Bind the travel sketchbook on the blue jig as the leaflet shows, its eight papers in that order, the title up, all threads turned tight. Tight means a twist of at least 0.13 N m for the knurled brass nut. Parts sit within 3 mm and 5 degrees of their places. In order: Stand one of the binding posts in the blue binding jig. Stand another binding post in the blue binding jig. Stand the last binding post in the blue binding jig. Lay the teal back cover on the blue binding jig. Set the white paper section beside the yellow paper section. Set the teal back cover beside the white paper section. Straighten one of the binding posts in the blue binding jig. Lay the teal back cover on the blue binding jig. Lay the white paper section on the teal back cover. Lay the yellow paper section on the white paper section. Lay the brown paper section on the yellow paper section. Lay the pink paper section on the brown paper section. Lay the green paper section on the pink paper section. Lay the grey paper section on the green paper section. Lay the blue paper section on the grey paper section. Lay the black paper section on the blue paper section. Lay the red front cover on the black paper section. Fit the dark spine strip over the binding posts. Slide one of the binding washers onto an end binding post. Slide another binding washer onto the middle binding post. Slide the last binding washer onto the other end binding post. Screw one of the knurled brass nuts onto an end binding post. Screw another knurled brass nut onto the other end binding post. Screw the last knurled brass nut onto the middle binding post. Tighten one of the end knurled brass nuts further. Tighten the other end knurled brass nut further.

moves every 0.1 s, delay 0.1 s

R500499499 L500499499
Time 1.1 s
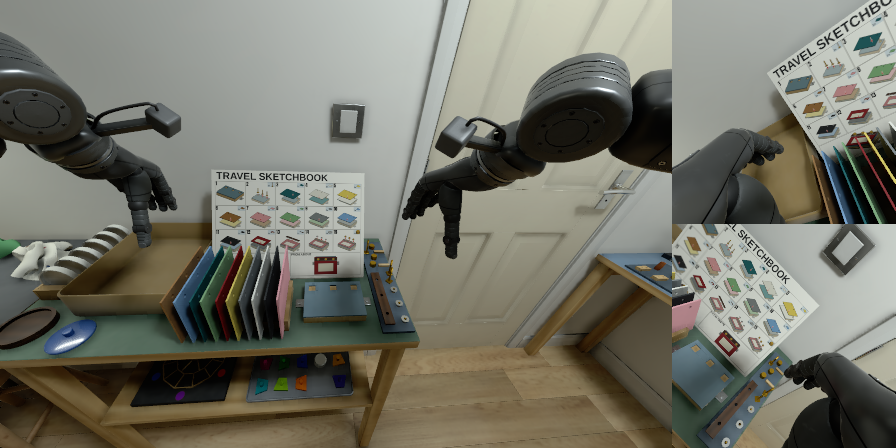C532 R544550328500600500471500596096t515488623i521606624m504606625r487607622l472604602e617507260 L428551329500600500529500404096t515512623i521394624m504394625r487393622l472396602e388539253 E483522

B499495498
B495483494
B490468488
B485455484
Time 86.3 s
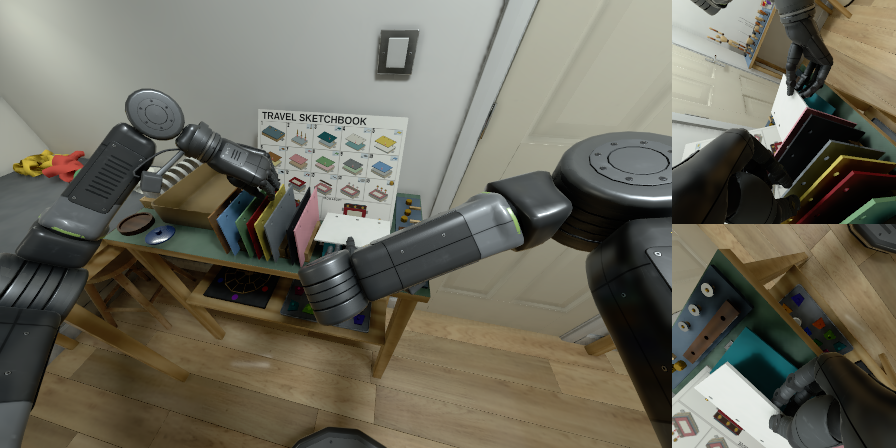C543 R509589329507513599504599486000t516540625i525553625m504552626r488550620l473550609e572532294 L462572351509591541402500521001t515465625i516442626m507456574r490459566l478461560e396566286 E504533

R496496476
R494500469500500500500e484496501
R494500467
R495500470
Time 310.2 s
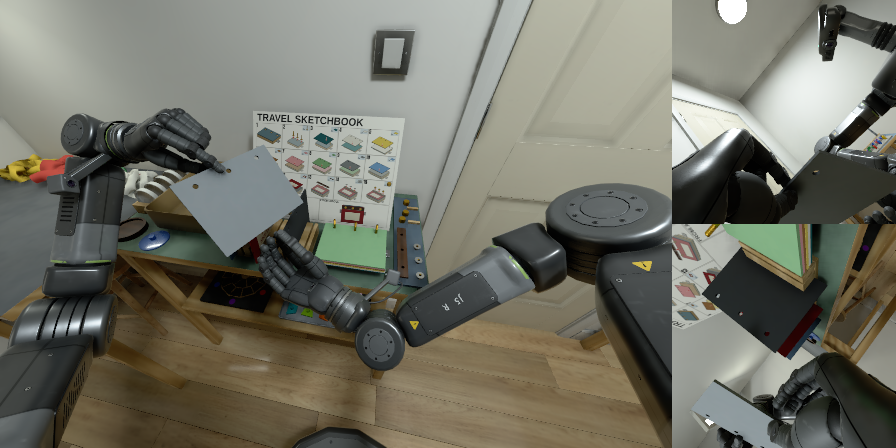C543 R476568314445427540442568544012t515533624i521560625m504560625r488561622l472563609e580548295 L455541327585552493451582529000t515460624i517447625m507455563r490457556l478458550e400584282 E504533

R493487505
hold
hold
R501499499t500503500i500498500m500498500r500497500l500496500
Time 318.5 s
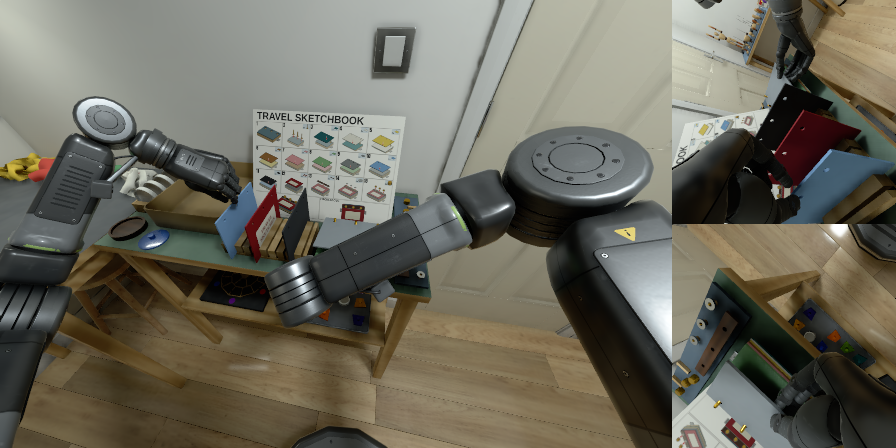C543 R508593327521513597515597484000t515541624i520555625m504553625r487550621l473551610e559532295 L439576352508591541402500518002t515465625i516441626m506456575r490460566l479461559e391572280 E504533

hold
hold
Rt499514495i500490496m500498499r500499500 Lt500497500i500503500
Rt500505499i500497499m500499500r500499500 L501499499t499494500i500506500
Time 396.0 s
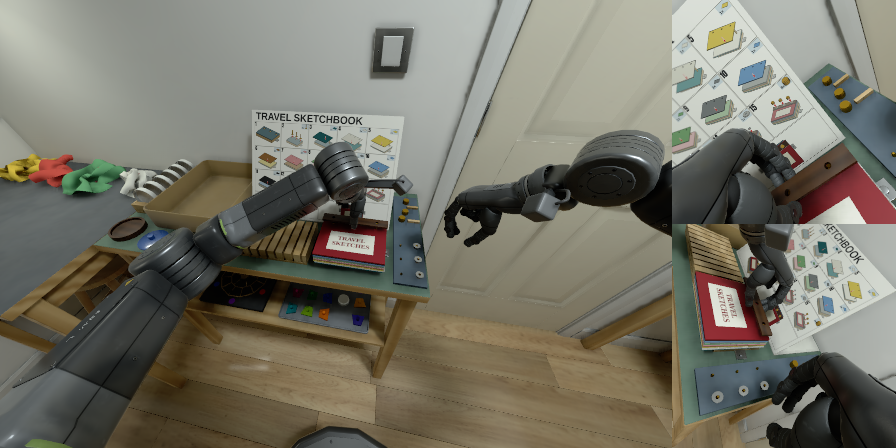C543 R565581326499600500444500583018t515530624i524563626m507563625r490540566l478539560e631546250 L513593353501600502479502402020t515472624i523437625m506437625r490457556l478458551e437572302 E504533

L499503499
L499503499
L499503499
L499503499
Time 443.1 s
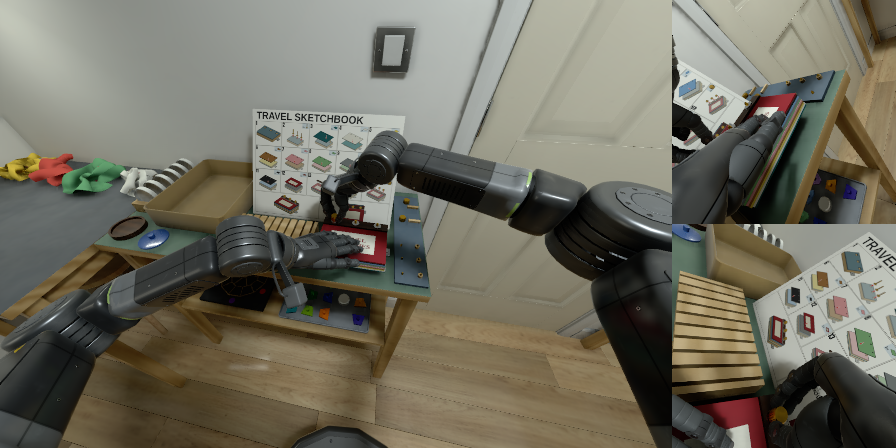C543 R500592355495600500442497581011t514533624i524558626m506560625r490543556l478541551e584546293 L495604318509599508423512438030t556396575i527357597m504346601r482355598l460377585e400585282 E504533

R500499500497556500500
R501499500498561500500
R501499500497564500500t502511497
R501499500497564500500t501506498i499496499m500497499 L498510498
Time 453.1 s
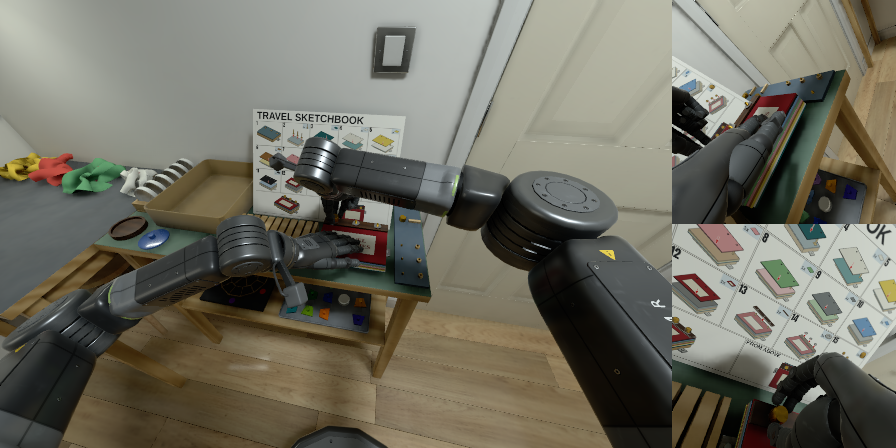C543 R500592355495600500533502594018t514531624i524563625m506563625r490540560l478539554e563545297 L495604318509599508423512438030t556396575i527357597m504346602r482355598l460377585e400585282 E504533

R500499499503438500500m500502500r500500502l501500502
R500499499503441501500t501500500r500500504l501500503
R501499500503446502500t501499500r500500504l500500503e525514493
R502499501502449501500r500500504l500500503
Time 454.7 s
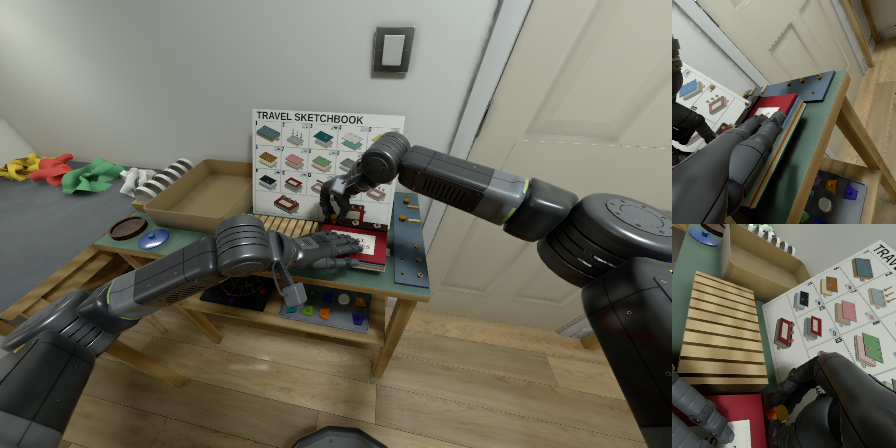C543 R500593355496600500435497576012t514534624i524560625m507560625r490540563l479540556e584551294 L495604319509599508423512438030t556396575i527357597m504347602r482355598l460377585e400586282 E504533

R500499500497555500500r500500497l500500498
R500499500497559500500t502511497r500500497l500500498
R499499500498562500500e453488509 Lm501522518
R500499500497563500500t502509497i499495498m500496498l500500498
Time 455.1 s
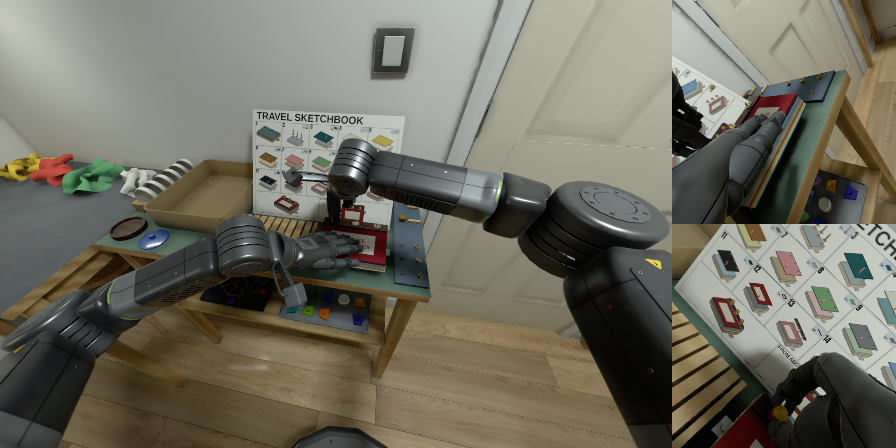C543 R500593355495600499501501600011t514533624i524560625m506559625r490540559l479540554e576547296 L495604319509599508423512438030t556396575i527357597m504347602r482355598l460377585e400586282 E504533

R500499500497564500500t501504499i500498499m500499499r499500500l501500500
R500499499497558500500t500500499i500501500m500501500r500500501l500500501e439500502
R500499499499522499500t500500499i500502500m500502500
R501499499500478500500t500499500i500503500m500502500
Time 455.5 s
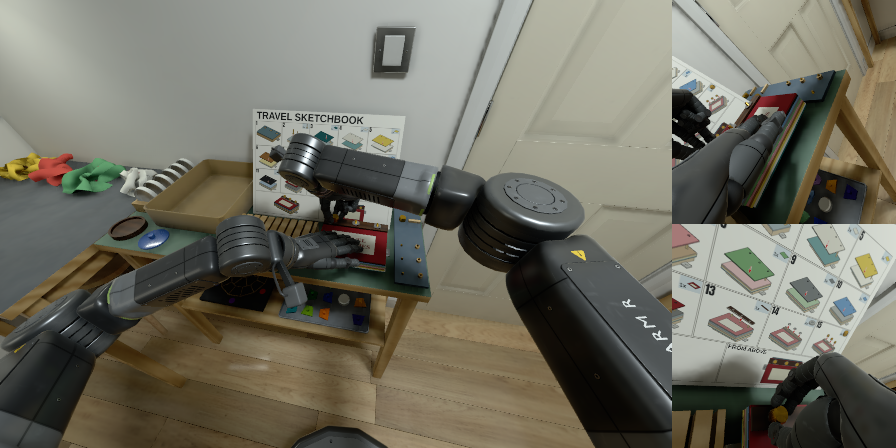C543 R500592355495600500571503571014t514532624i524560625m506561625r490540559l479540554e556545298 L495604318509599508423512438030t556396575i527357597m505347602r482355598l460377585e400585282 E504533

R503499499502447500500t500498500i500503500m500502500e552499499
R503499499502438501500
R501499498503437500500e554505492 Lm500522519
R500500499503437501500t501500500i500501500m500502500r500500502l500500501
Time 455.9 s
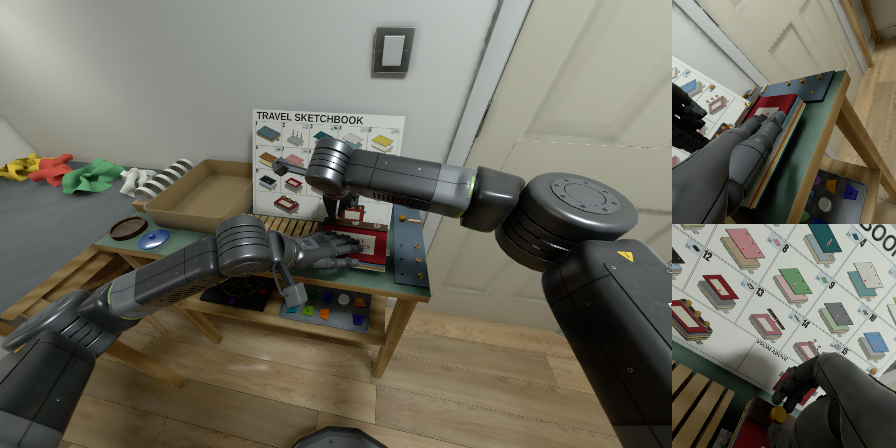C543 R500592355496600499516501599018t514530624i524563625m506563625r490540560l478540554e568545297 L495604319509599508423512438030t556396575i527357597m504347602r482355598l460377585e400585282 E504533

R500500499503441501500i500501500l501499502e537508491
R501500500502446501500t501499501l501499504
R501499500502450501500r500500502l500499504
R500499500502451501500m501500500r500500502l500500503
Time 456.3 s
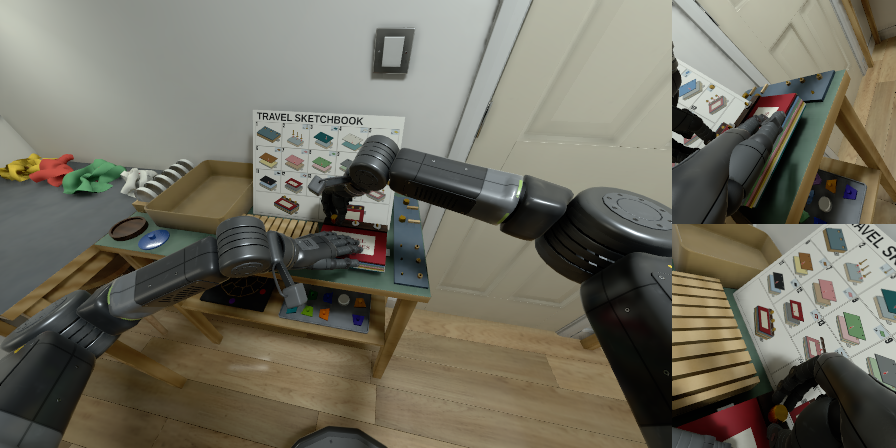C543 R500593355497600499445499583020t515529624i524564625m506565625r490540562l479539557e582548294 L495605319509599508423512438030t556396575i527357597m504346602r482355598l460377585e400586282 E504533

R500499501503451502500i500501500m501501500r500500502
R500499500503450501500r500500502
R501500500503449501500r500500502l500500501
R500499499502455501500
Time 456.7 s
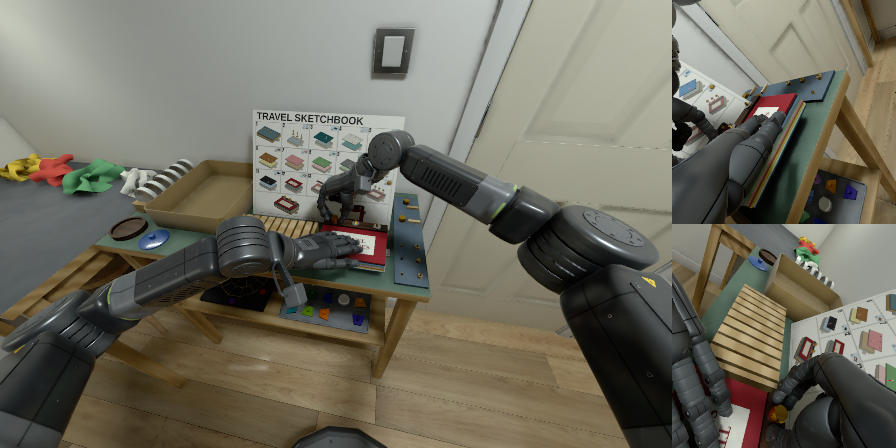C543 R500593355496600499406496534022t515529624i524565625m507565625r491540564l479539559e581556295 L495605319509599508423512438030t556396575i527357597m504346602r482355598l460377585e400586282 E504533

R500499499501471501500
hold
hold
hold
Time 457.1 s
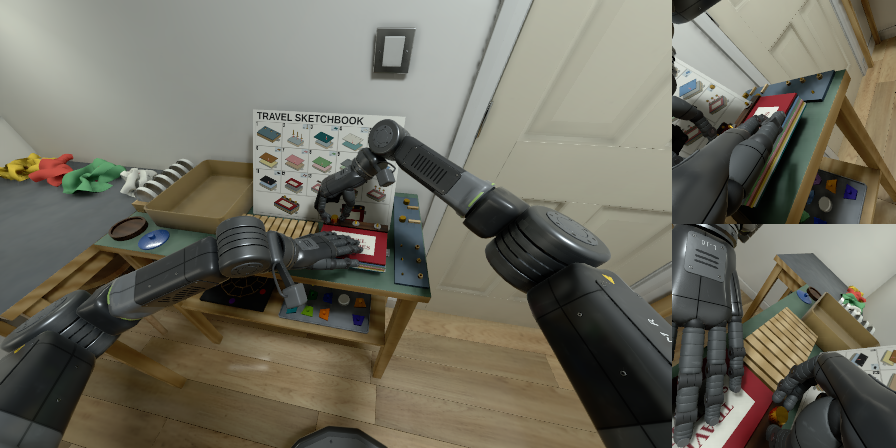C543 R500593355495600499400495501022t515529624i524565625m507566625r491540565l478539560e571557297 L495605319509599508423512438030t556396575i527357597m505346602r482355598l460377585e400586282 E504533

hold
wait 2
R501500501
hold
hold
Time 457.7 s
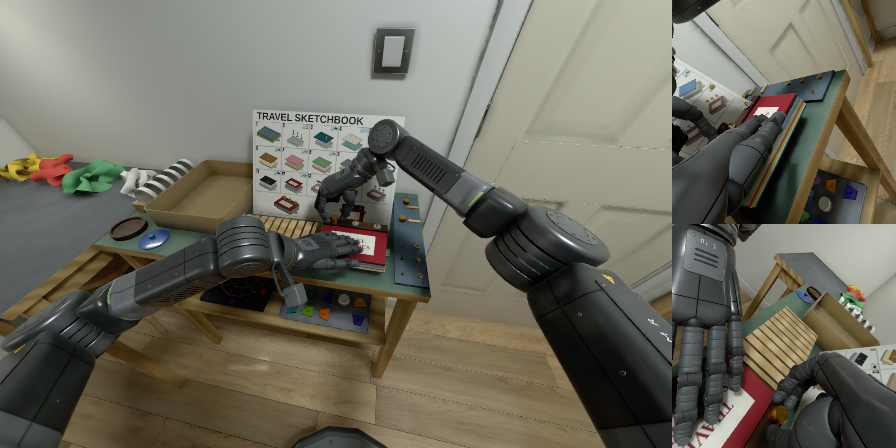C543 R500593356495600499400495501022t515529624i524565625m507566625r491540565l478539560e571557297 L495605319509599508423512438030t556396575i527357597m504346602r482355598l460377585e400586282 E504533

hold
Rt500505500i500496500m500495500
hold
Rt500505500i500496500m500494500 Lm501523519
Rt500505500i500495500m500494500
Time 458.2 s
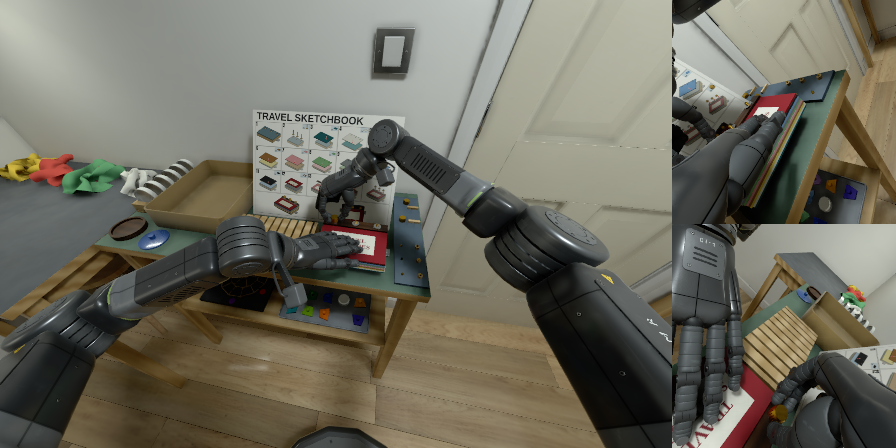C543 R500593356495600499400495501015t515532625i524562625m507562626r491540565l478539560e571557297 L495605319509599508423512438030t556396575i527357597m504346602r482355598l460377585e400586282 E504533

Rt500500499m500499499
Rt500503499i499499500m500498499
Rt501509498i499498499m499496498r500500499l501500499
Rt501512497i499497498m499494498r500500497l501500497 Lm500523519
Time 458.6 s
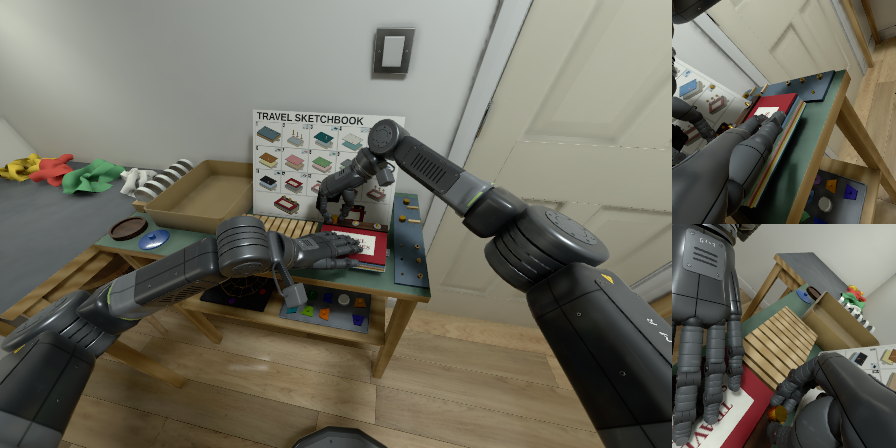C543 R500593356495600499400495501014t515532625i524561626m507560626r491540565l478539560e571557297 L495604319509599508423512438030t556396575i527357597m505347602r482355598l460377585e400586282 E504533

R501499499500507500500e509496499
R501499500499524499500i499495499r500500497l501500497e526491495
R501499499499541499500i499495499r500500497l501500497
R501499499498549500500
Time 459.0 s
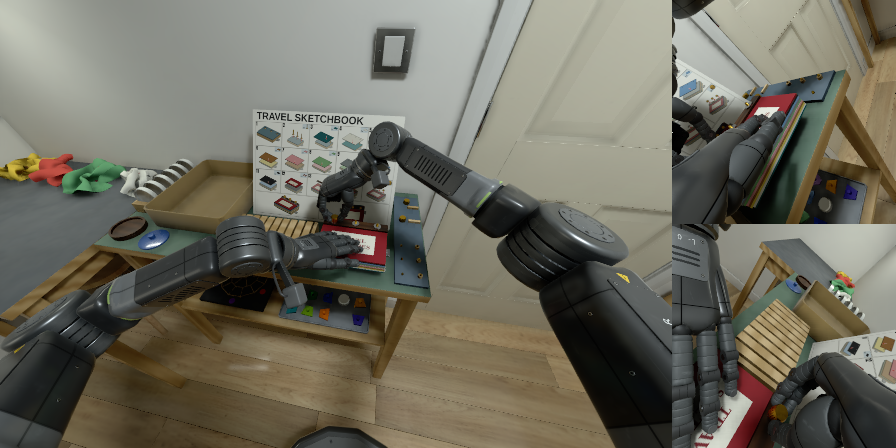C543 R500593356496600499402496520011t515534625i524561625m506560626r491540562l479539556e574556296 L495604318509599508423512438030t556396575i527357597m504347602r482355598l460377585e400585282 E504533

R500499499498549501500t501510497m500494498r499500497l500500498
R499499499498548501500t501512496i499494498m500493497r499500497l500500498
R499499499498548501500t501513496i499493498l500500498e500491500 Lm501522519
R500499500498549500500r500501498l500501498e489505503
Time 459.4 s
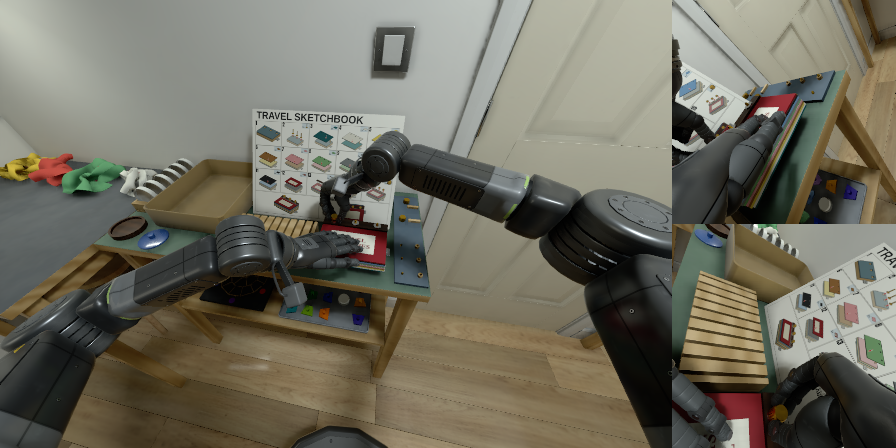C543 R500592355496600500432497574011t515534624i524560625m506559626r490540558l479539554e584549294 L495604318509599508423512438030t556396575i527357597m504347602r482355598l460377585e400585282 E504533

R500499500497554500500
R500499500497559500500t502514496l500501499
R500499500497563500500r500502499l500501499
R500499501497563500500t502513496i498495498r500501499e445488509
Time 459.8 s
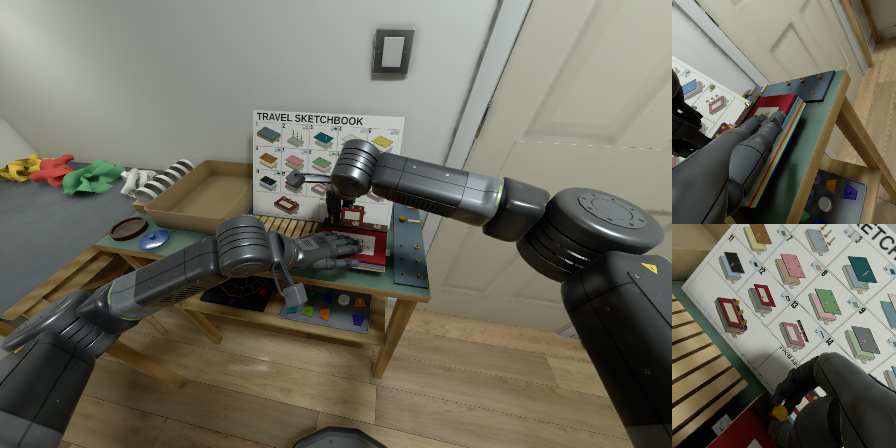C543 R500593356495600499497501600011t514534625i524560625m506559625r490541557l479540552e577549296 L495605319509599508423512438030t556396575i527357597m504347602r482355598l460377585e400586282 E504533

R500499501497563499500t501506498i499498499m500497499
R500499501497562499500t501500500i500501500m500501500r500499501l500499501e436493501
R500499499498531499500t501500500i501502500r500499501
R501499499500487500500t501500500i501503500m500502500
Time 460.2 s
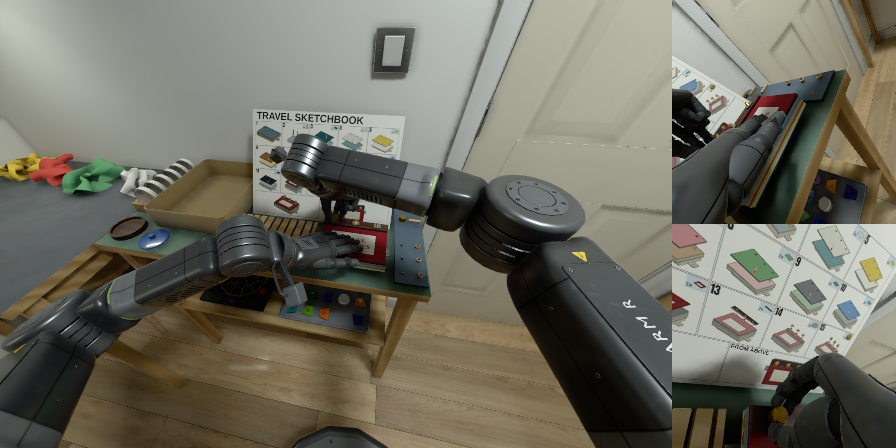C543 R500593356495600500569503572014t513531625i524560625m506560625r490541557l478540552e557546298 L495604319509599508423512438030t556396575i527357597m505346602r482355598l460377585e400586282 E504533

R502499499502452500500t501499499i500503500m500502500
R503499499503440501500t500497499i500504500m500504500e559502496
R501499498503437500500 Lm500523519
R501499498502437500500t500498500
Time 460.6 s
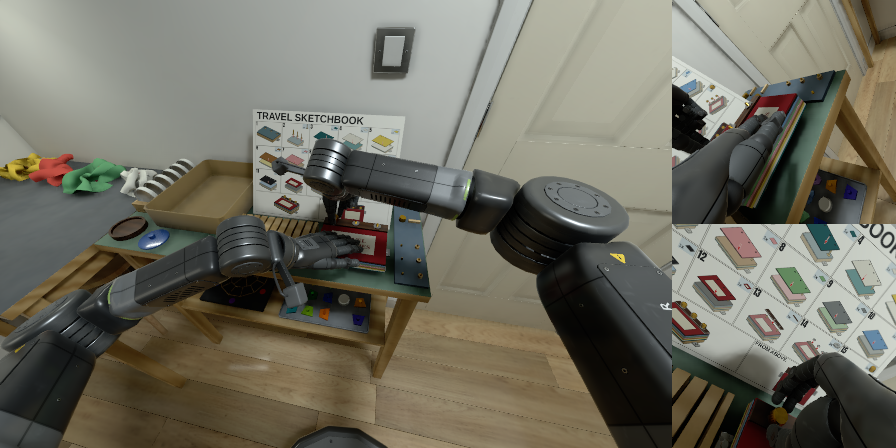C543 R500593356495600500519501598020t514529624i524564625m506563626r490541557l478540552e567546297 L495604319509599508423512438030t556396575i527357597m504347602r482355598l460377585e400586282 E504533

R501500499502440500500t500499500r500500502l501500502e538509491
R501499500502445501500t501500500l501499504
R501499500503449501500t501501500r500500505l500499503
R500499500502451502500
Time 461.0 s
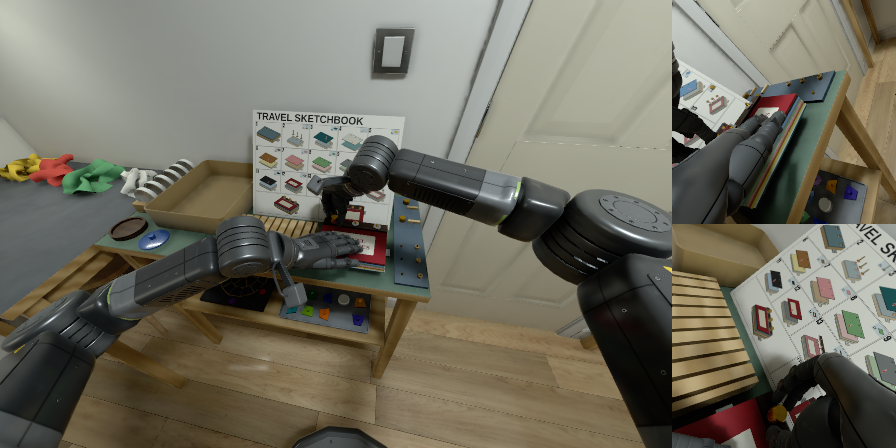C543 R500593355496600499446499584022t515528624i524565625m506565626r490540559l479539555e582549294 L495604319509599509423512438030t556396575i527357597m504347602r482355598l460377585e400586282 E504533

R501500501502451501500i499500500m500499499r500500506l500500504
R500499501502450501500t500505500i499496500m500494499 Lm500522518
R500499500503449500500m500495500
R500499499503459501500i500496500e471502508
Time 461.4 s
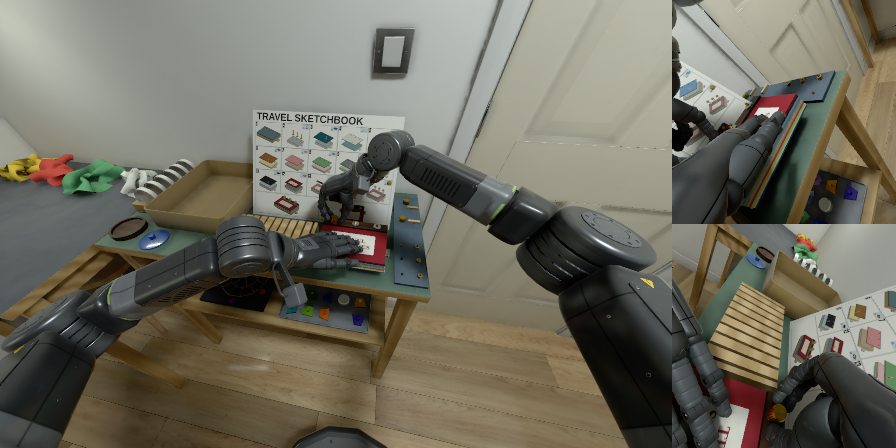C543 R500593356496600499407496536017t515531624i524563625m506562625r491540565l478539559e580556295 L495604319509599509423512438030t556396575i527357597m504347602r482355598l460377585e400586282 E504533

R500499499501492500500t500504500i500501500m500496500
R502499499499527500500t500500499i501500500m500499500e524487495
R502499499498546500500t500505499i500498500m500498499 Lm500522518
R501499498498548500500t501509497i499495499m500496498r500500497l501500497
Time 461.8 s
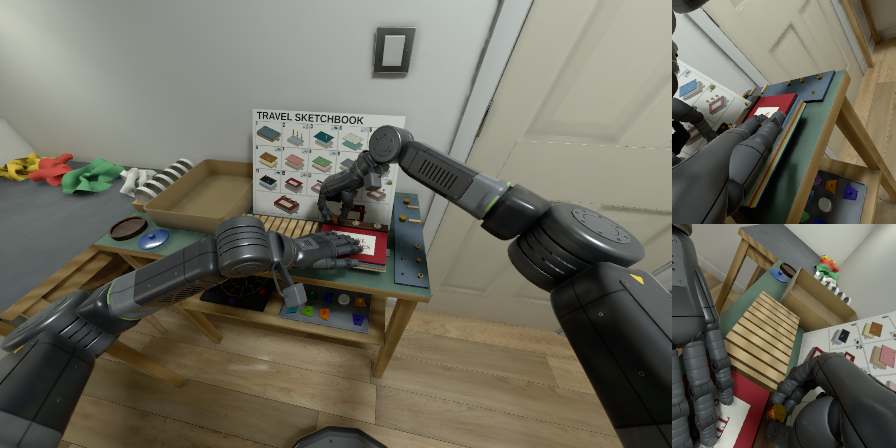C543 R501593356496600499406496534014t515532624i524563625m506559626r490540566l478539559e578555295 L495604318509599509423512438030t556396575i527357597m504347602r482355598l460377585e400585282 E504533

R499499499498547500500t502512496i498493498m500494497
R499500499498548500500e500493500 Lm501521518
R499499499498550501500t502511497i499493498m499494497r499500497l501501498e491507503
R499499499498554501500l501501498
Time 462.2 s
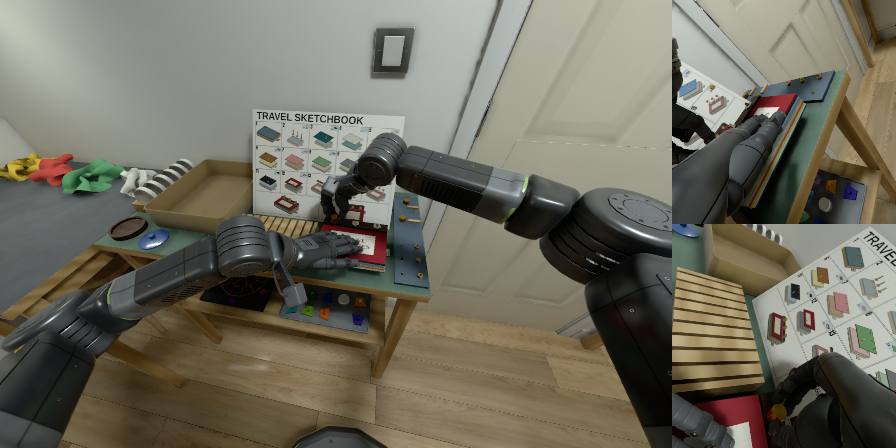C543 R500593355496600499443498582011t514534623i523562625m507559625r491540563l479539556e584548294 L495604319509599508423512438030t556396575i527357597m504347602r482355598l460377585e400586282 E504533

R500499500497559500500r500500497l500500498
R500499500497562500500t503512497m500495498r500500497l500500498
R500499500497564500500i499495499e446490509
R500499500497563499500t502506498i500498499m500498499r500500499
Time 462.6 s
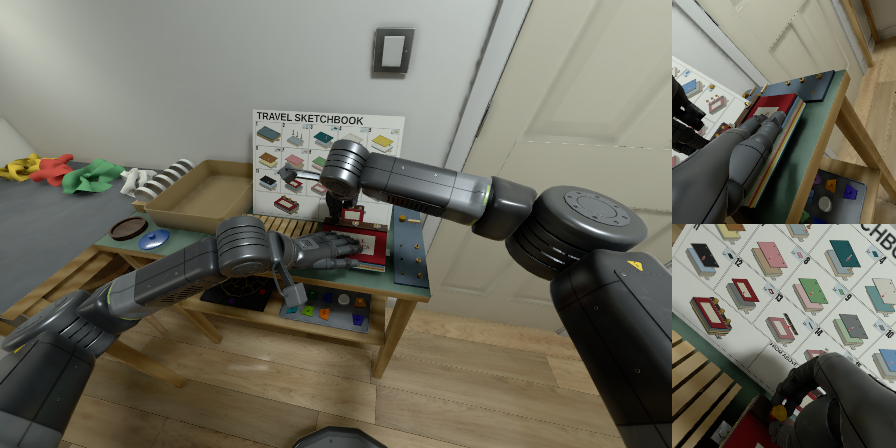C543 R500593355495600500515501599011t514534624i524560625m506558624r490540559l479540554e574549297 L495604319509599508423512438030t556396575i527357597m504346602r482355598l460377585e400586282 E504533

R500499500496563499500t500500499i500501500m499500500r500500502l500500501e434493502
R500499500498535499500t500499500m500501500r500500502
R500499499500491500500t501499500i500503500m500502500
R502499499502455500500t501499500i500503500m500502500
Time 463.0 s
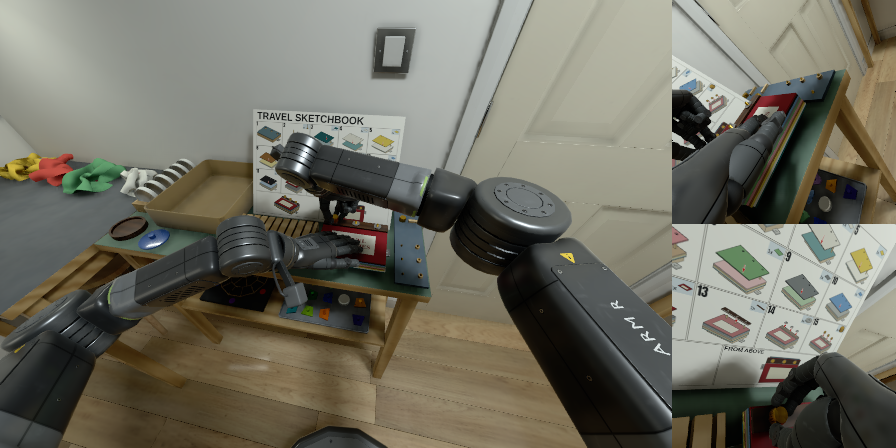C543 R500593356495600500569503572014t512531624i524561625m506559625r490540561l478540554e554547298 L495605319509599508423512438030t556396575i527357597m505346601r482355598l460377585e401586282 E504533

R503499499502440500500t501499500m500502500e557502497
R502500499503437500500m500502500
R501500499503436500500 Lm501522519
R500500499502439501500e540511491
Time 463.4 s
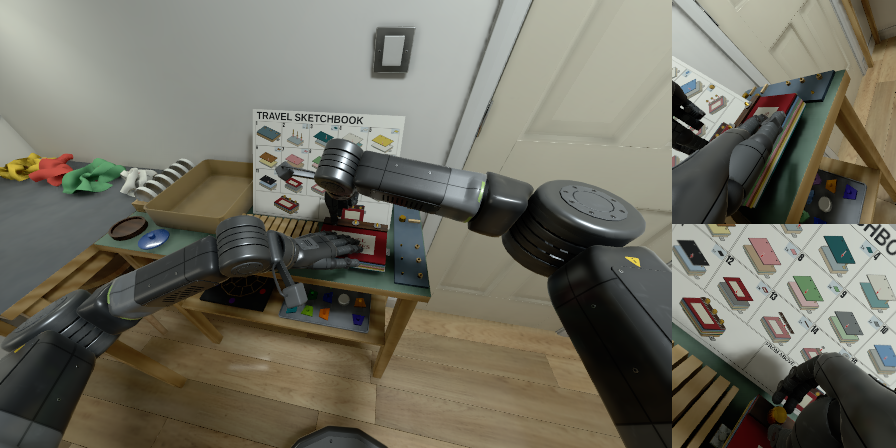C543 R500593356496600500502500600018t513530624i524564625m506562625r490540561l478540555e572547297 L495604318509599508423512438030t556396575i527357597m504346601r482355598l460377585e400586282 E504533

R501499499502444501500t501500500m500501500r500500502l501500502e528506492
R501498500502448501500m500502500l500500502
R501499500502450501500t501499500i500501500m501502500r500501503l500500503
R500500501502452501500r500500502
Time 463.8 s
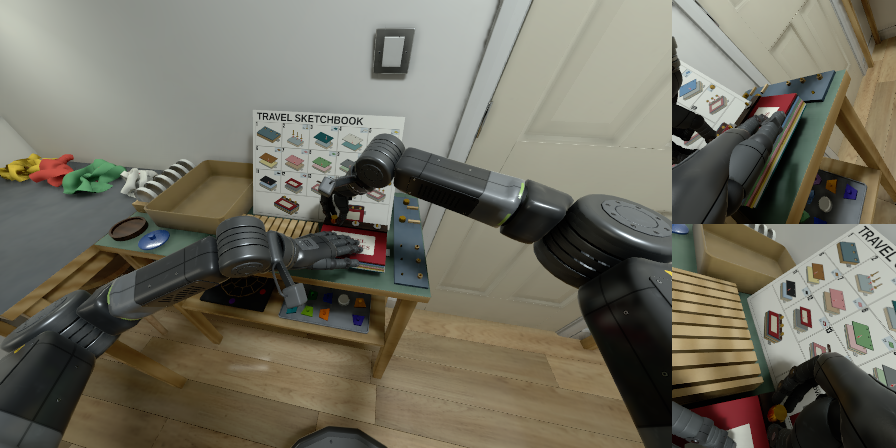C543 R500593356496600499434498576019t514530624i524564625m506564625r490540563l479540556e583551294 L495605319509599508423512438030t556396575i527357597m504347602r482355598l460377585e400586282 E504533

R500500501502451501500t501504500i500496500m501496500r500500503l501499503
R500499500503450501500
R500499499502456501500e469503507
R500499499501489501500t500499500i499500500m500496500
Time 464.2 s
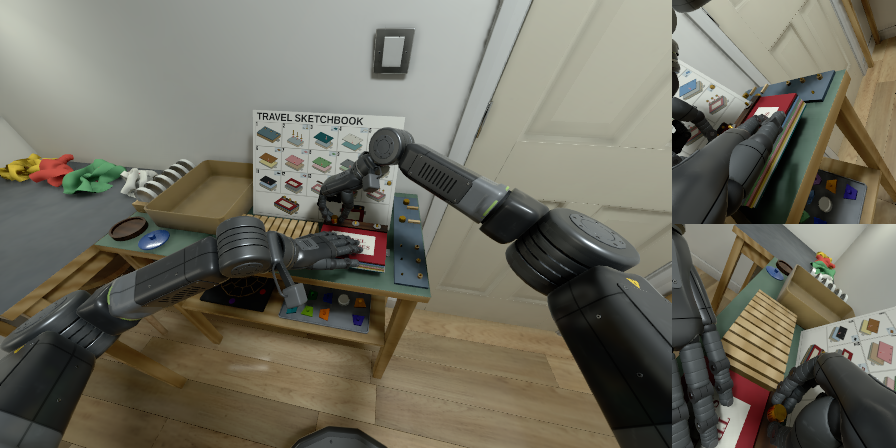C543 R500593356495600499402496521014t515532624i524562625m507561625r490540566l479539559e578557295 L495605319509599508423512438030t556396575i527357597m504346602r482355598l460377585e400586282 E504533

R501499499499524499500t500501500i500499500m499500500e521489495
R502499499499545499500t500506498i499497499m499499499r500500499l500500499
R501499499499548500500t501512497i499495499m499498499r500500497l500500497 Lm500523519
R500499499498548501500t501513496i499493498m500495498
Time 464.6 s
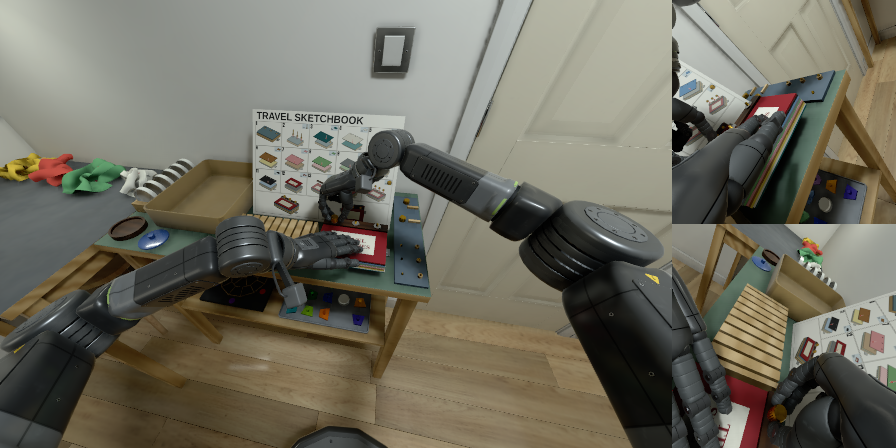C543 R500593356496600500412497547013t514533624i524562625m506560625r490540565l479539559e580554295 L495604318509599508423512438030t556396575i527357597m504347602r482355598l460377585e400586282 E504533

R500499499498548501500t502511497r500500497l501500497e503492499
R500499499498549500500t503511497i499492498m500494498r500500497l501501497e491506503
R499499500498553500500
R499499500497558500500m500495498r500500497l500500498
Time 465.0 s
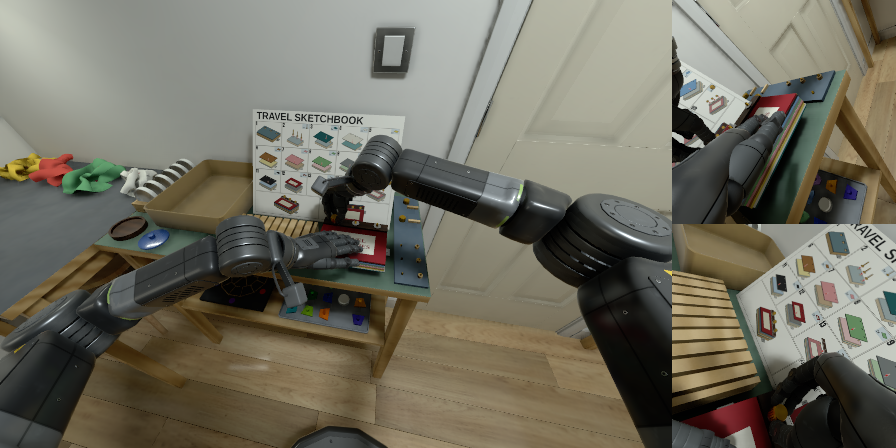C543 R500593355496600500456498590011t514534624i524561626m506559625r491540561l479539555e583551294 L495604319509599508423512438030t556396575i527357597m504347602r482355598l460377585e400586282 E504533

R500499500497562500500t502506499i499497499m500498499r500500499
R500499500497563500500t500501500i500501500m500501500r500500501l500500501 Lm501522518
R500499500498552500500t500500499i500502500m500502500
R500499500499530499500t500499499i500503500m500502500
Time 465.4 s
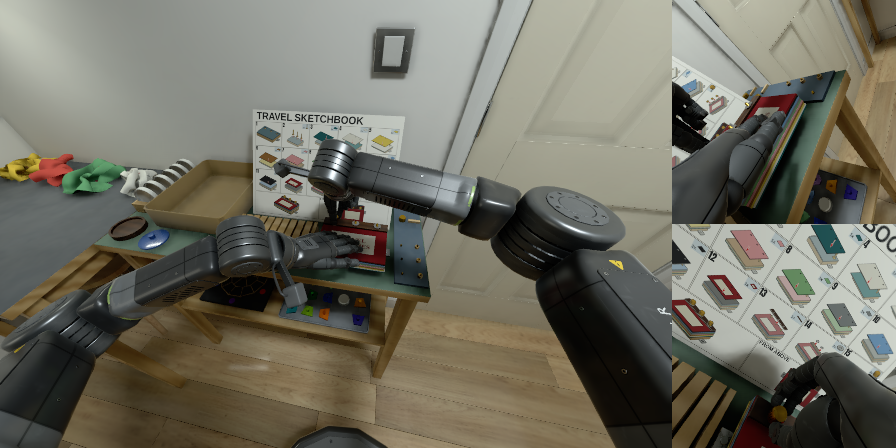C543 R500593356495600500533502595013t513532624i524561626m506560625r491540561l479539554e569550297 L495604319509599509423512438030t556396575i527357597m504347602r482355598l460377585e400586282 E504533

Ri500503500m500502500r500500501 Lm500521518
Rt501499500i500503500m500502500
Rt502499500m500502500
hold
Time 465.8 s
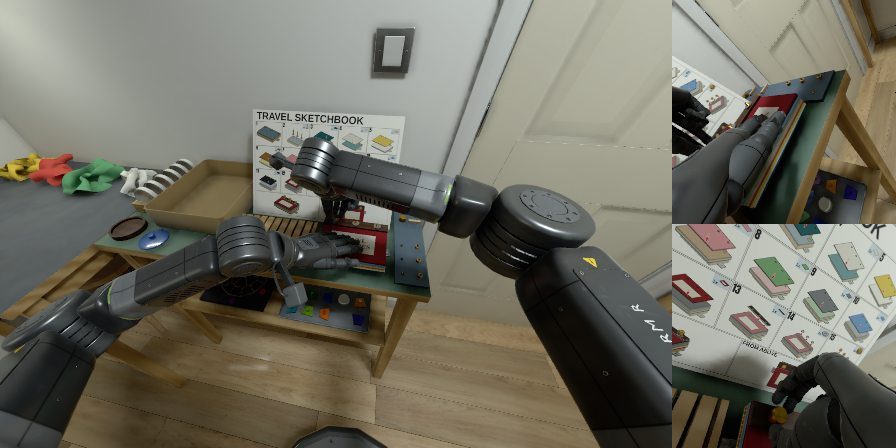C543 R500593356496600500547502588018t513530624i524564626m506562625r491540562l479540555e562549298 L495604319509599508423512438030t556396575i527357597m504347602r482355598l460377585e400586282 E504533

hold
R500499499t500501500
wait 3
R501500499501477501500e522500499
R501500499502455501500
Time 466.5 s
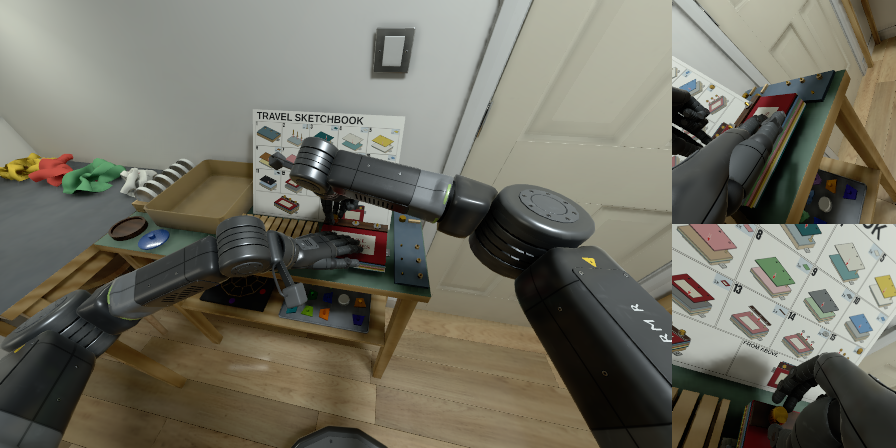C543 R500593356496600500547502588019t514530624i524565626m506563625r491540562l479540555e562549298 L495604319509599508423512438030t556396575i527357597m504346602r482355598l460377585e400586282 E504533

R503499499502440500500m500501500r500500501l500500501 Lm500522519
R502499499503438500500t500499500r500500502l500500502e545510491
R501499499503440501500e536507491
R501499500503445501500t501499500r500500502l500500502 Lm501522519
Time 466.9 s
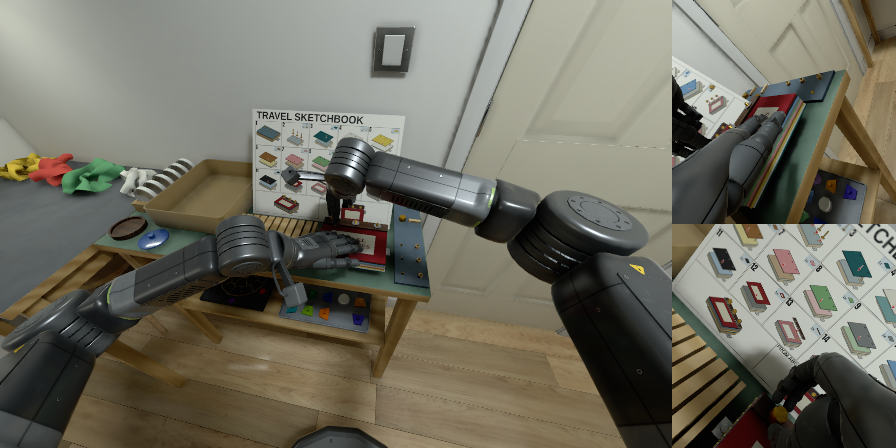C543 R500593355496600499484501599019t514530624i524565626m506564625r491540563l479540556e577551296 L495604318509599508423512438030t556396575i527357597m504347602r482355598l460377585e400585282 E504533

R501498500503449501500r499500502
R501500500503450501500l500500502
R501500500502451501500t501501501i500497500m500499501r500500502
R501500500502450501500t501504501i500494500m500496501r500500501
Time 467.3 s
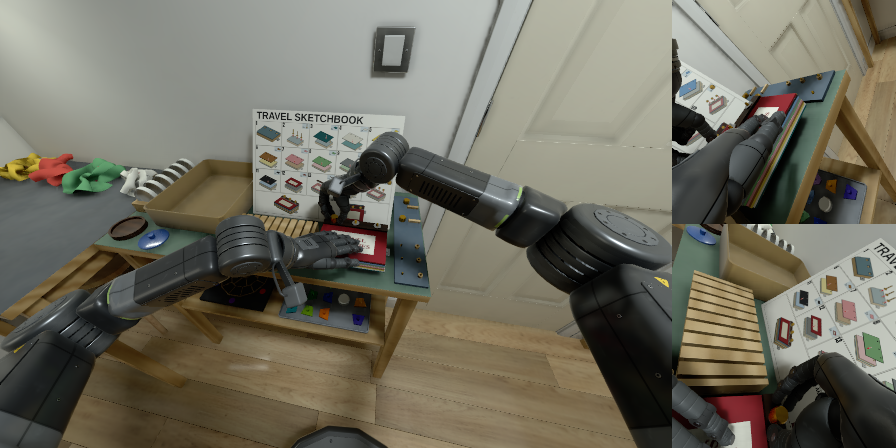C543 R500593355496600499425497566020t514529624i524565626m506564625r490540565l479540558e583555294 L495604318509599508423512438030t556396575i527357597m504346602r482355598l460377585e400585282 E504533

R501499500503449501500
R500500499502468501500t500506500i500494500m500494500e477500505
R500499499501503500500t500501499i499499499m500494499
R501500499499535499500t500505498i499497499m500498499
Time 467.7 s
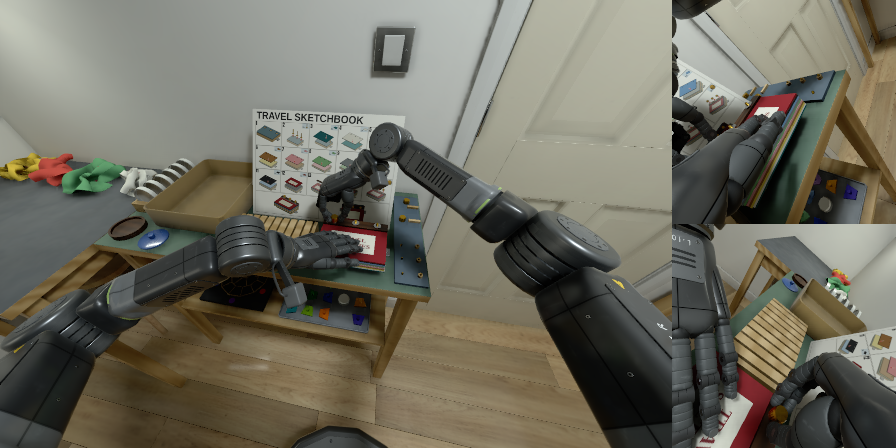C543 R500593355495600499401495512014t515532625i524560626m506561626r490540566l478540559e574559296 L495604318509599508423512438030t556396575i527357597m505347602r482355598l460377585e400585282 E504533

R502500499498548500500t501511497i499496499m500497498r500501498l500500499
R501499499498549500500t501516495i499493498m500495497r500500497l501500497
R501499499498549500500m500493497
R500499500498550500500t502513496r500500497
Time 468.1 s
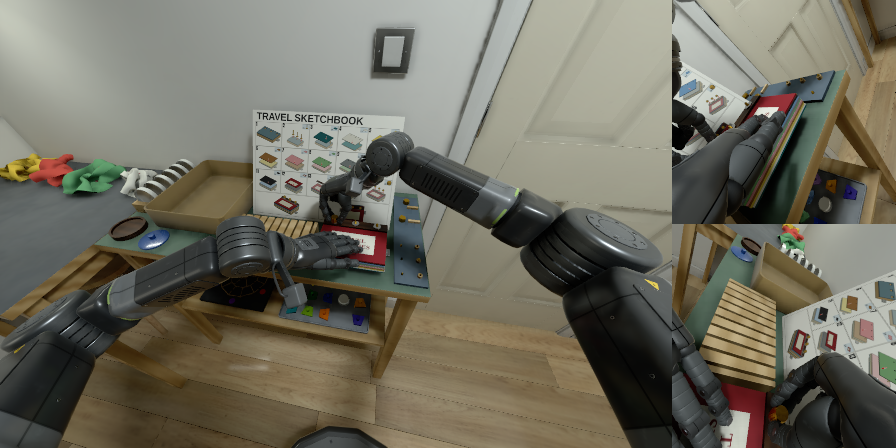C543 R500593355496600499419497559012t515534624i524559626m507561626r490540564l478540558e583556294 L495604319509599508423512438030t556396575i527357597m504346602r482355598l460377585e400586282 E504533

R500499500498551501500r500500497l501500498
R500499500497555500500l500500498
R500499500497560500500r500500497l500500498
R500499500497563500500
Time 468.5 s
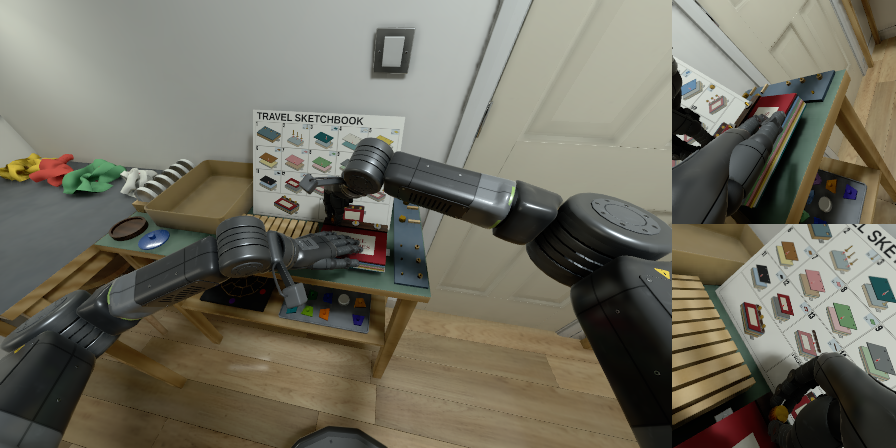C543 R500593355495600499473499596011t515534624i524559626m507561626r490540561l479540555e580550295 L495604319509599508423512438030t556396575i527357597m504346602r482355598l460377585e400586282 E504533

R500499500498563500500t502510497i499495498m499494497l500500498e446492507
R500499500497563500500t501503499i500498499m500498499r500500501l501500500
R500499499497555500500t500499500i500501500m500501500l500500501e443493501 Lm500523519
R501499499499517500500i500502501m500502501
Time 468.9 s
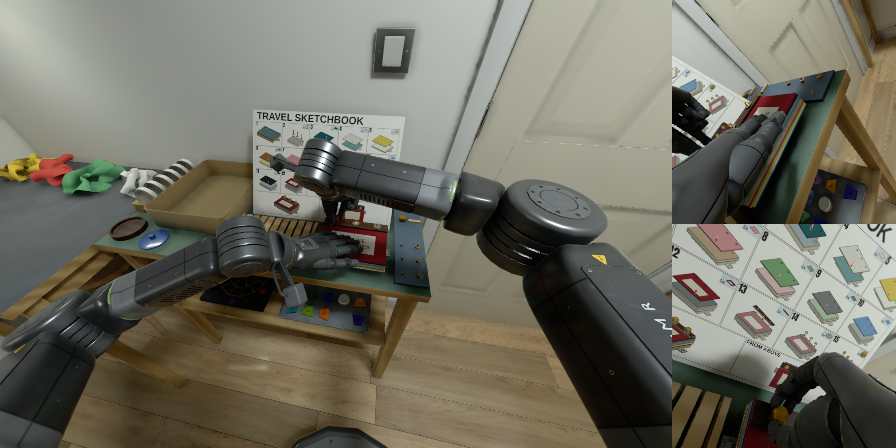C543 R500593356495600500552503585012t514532624i524558625m507560625r490540559l479540553e560547298 L495604319509599508423512438030t556396575i527357597m505346602r482355598l460377585e400586282 E504533

R501499499501474500500t501499499i500503500m500502500
R503499499502445500500t501498500i500503500m500502500e555499498 Lm500523518
R502499498503438500500t500497500i500504500m500504500
R501499499503437500500t500497500
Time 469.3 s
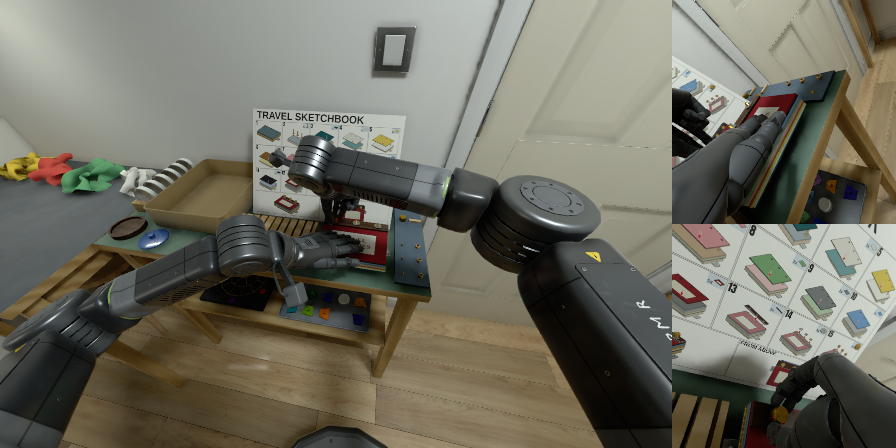C543 R500593355495600499543503590017t515531624i524561625m507563626r490540561l478540555e563546298 L495604318509599509423512438030t556396575i527357597m504347602r482355598l460377585e400585282 E504533

R500500499503437501500t500499500i500503500r500500501l501500501e546511491 Lm501523518
R500499500503442501500i500501500m500500499r500500502l500500502
R501499499503445502500
R501499500503449502500m500499500r500500502l500500502
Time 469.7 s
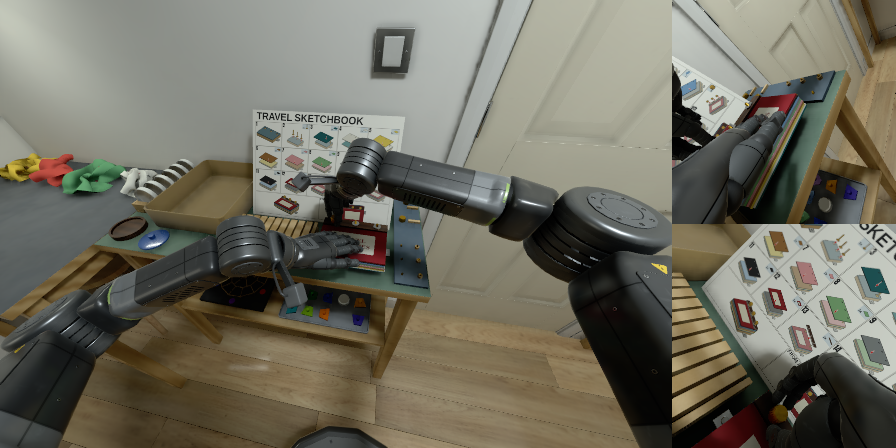C543 R500593355497600499465500594022t515528624i524565626m507566626r490540562l479540556e580549295 L495604319509599508423512438030t556396575i527357597m504347602r482355598l460377585e400586282 E504533

R501499500502450501500i499500500r500500502 Lm501523519
R500499501502451501500t500502500i499496500m500498500r500500503l501499503
R499499500502450501500t500505500i500494500m500494500
R500500500503449501500i500494500
